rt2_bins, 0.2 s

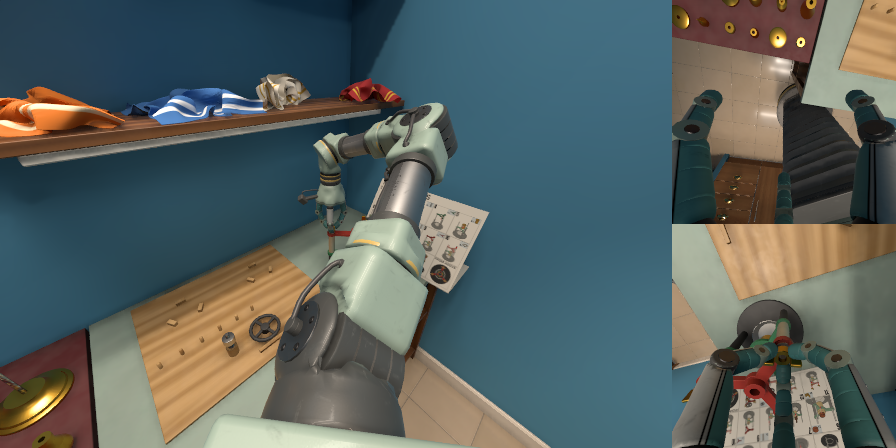R 114 -723 227, 0 0 -100, 7 -100 0, 15, tips 0 -17 146, 12 7 145, -14 8 146. L 451 -29 325, 0 0 -100, 0 -100 0, 142, tips 0 82 147, 71 -41 147, -71 -41 147. Base. Head -84 32. Camera 33 -93 634, 9 -84 -53, -99 -10 0

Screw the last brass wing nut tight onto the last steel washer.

0 128 128 125 128 128 128 254 128 128 128 128 128 128 128 128 128 128 128 128 128 128 128 0 128 128 128 128 128 128 128 128 128 128 128 128 128 128
